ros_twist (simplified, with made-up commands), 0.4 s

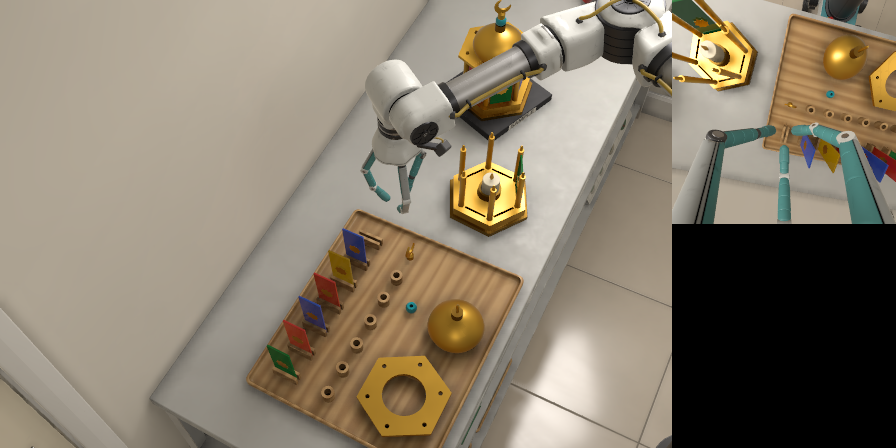R 609 -276 1031, 0 1 -100, 38 92 1, 28, tips 0 -21 199, 17 10 200, -17 11 200. Base. Camera 268 535 2274, 28 -48 -83, -91 -40 -8

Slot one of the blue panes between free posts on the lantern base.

twist: {linear: {x: 0.120, y: 0.131, z: -0.084}, angular: {x: -0.01, y: 0.01, z: 0.53}}
gripper: {position: 0.029}
thumb: {thumb_x: 0.000, thumb_y: 0.000, thumb_z: 0.000}
index: {index_x: 0.000, index_y: 0.000, index_z: 0.000}
middle: {middle_x: 0.000, middle_y: 0.000, middle_z: 0.000}
cmd_vel: {linear: {x: 0.000, y: 0.000}, angular: {z: 0.000}}
